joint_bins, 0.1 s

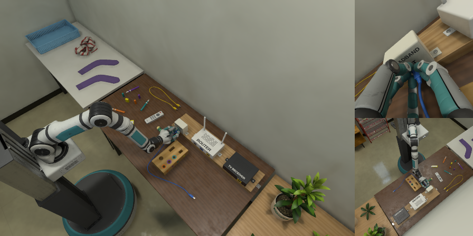R joints 33 62 99 142 57 14, 715 -272 824, 95 0 -31, -31 4 -95, 17, tips 0 -14 147, 12 -4 147, 14 12 148, -13 12 148, -13 -4 147. Torso joints 676. Base. Camera 195 -902 2049, 39 46 -80, 72 -70 -5

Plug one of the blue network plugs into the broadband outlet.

128 128 128 128 128 128 51 128 127 127 130 128 128 129 131 128 127 131 128 126 128 128 128 128 128 128
